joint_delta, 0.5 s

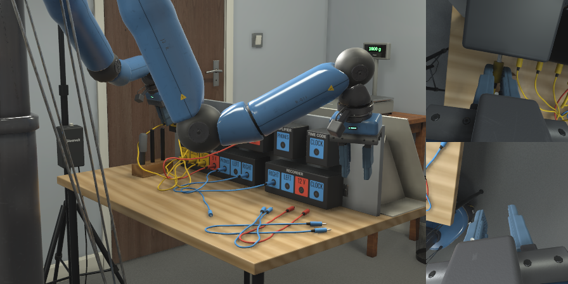R joints 39 16 103 15 -112 -61, 463 -459 212, 23 12 -97, 48 -88 0, 34. L joints 37 40 55 11 -78 -34, 616 572 171, 34 2 -94, 7 -100 1, 14. Torso joints 741. Base. Camera -464 -1266 500, 56 81 -19, 82 -57 0

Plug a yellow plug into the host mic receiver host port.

R497502496498502502500 L489538427504550499486 B500500500
